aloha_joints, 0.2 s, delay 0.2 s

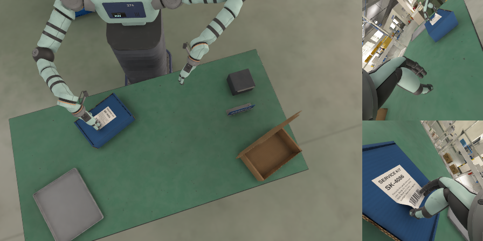R joints 64 48 -44 80 92 -78 21, 612 -188 99, -7 -6 -100, 78 62 -9, 48, tips 14 8 105, 18 67 105, 3 70 105. L joints 53 105 -60 136 78 -33 35, 404 278 137, 7 -5 -100, -82 57 -8, 27, tips 13 -19 104, 17 -59 105, 4 -59 105. Torso joints 226. Base. Camera 913 242 1259, -25 1 -97, 3 100 0
[0.927, 1.826, -1.056, 2.368, 1.367, -0.569, 0.618, 0.34, 0.013, -0.019, 0.104, 0.017, -0.059, 0.105, 0.004, -0.059, 0.105, 1.111, 0.838, -0.764, 1.398, 1.607, -1.368, 0.358, 0.60, 0.014, 0.008, 0.105, 0.018, 0.067, 0.105, 0.003, 0.070, 0.105, 0.226, 0.000, 0.000, 0.000]

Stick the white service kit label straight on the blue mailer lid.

[0.929, 1.823, -1.055, 2.365, 1.372, -0.572, 0.616, 0.34, 0.013, -0.019, 0.105, 0.017, -0.059, 0.105, 0.004, -0.059, 0.105, 1.102, 0.848, -0.764, 1.411, 1.609, -1.370, 0.360, 0.77, 0.013, 0.007, 0.105, 0.018, 0.082, 0.104, 0.003, 0.079, 0.105, 0.225, 0.000, 0.000, 0.000]
